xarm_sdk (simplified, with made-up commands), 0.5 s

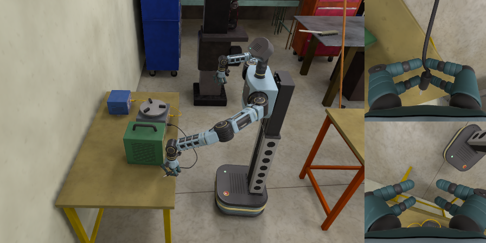R 259 -449 158, 6 4 -100, -55 84 0, 34, tips 19 -25 109, 19 25 110, -19 25 109, -19 -26 110. L 562 448 38, 4 7 -100, -85 53 0, 2, tips 19 6 109, 19 -12 108, -19 -15 108, -19 15 108. Base. Camera 411 1448 1268, 6 -78 -63, -100 -9 1
right.set_servo_cartesian([258.9, -449.0, 158.5, -179.9, 4.2, -146.8])
right.set_gripper_position(260)
right.move_thumb(18.6, -24.9, 109.3)
right.move_index(18.6, 25.4, 110.2)
right.move_middle(-18.6, 25.1, 109.4)
right.move_ring(-18.6, -25.7, 110.0)
left.set_servo_cartesian([561.8, 447.7, 38.3, 179.8, 4.5, -121.9])
left.set_gripper_position(17)
left.move_thumb(18.5, 6.4, 108.9)
left.move_index(18.6, -12.0, 108.2)
left.move_middle(-18.6, -14.8, 107.9)
left.move_ring(-18.6, 15.2, 108.3)
base.move(0.0, 0.0, 0.0)

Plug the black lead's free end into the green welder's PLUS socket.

right.set_servo_cartesian([262.8, -447.8, 158.0, -180.0, 3.9, -146.8])
right.set_gripper_position(257)
right.move_thumb(18.6, -25.0, 109.1)
right.move_index(18.6, 25.3, 110.3)
right.move_middle(-18.6, 25.6, 109.5)
right.move_ring(-18.6, -25.8, 110.1)
left.set_servo_cartesian([565.2, 448.8, 35.6, 179.6, 4.4, -121.9])
left.set_gripper_position(0)
left.move_thumb(18.6, -5.2, 98.5)
left.move_index(18.6, 6.0, 93.3)
left.move_middle(-18.6, 1.9, 94.2)
left.move_ring(-18.6, -2.1, 94.0)
base.move(-19.9, -6.1, 0.0)
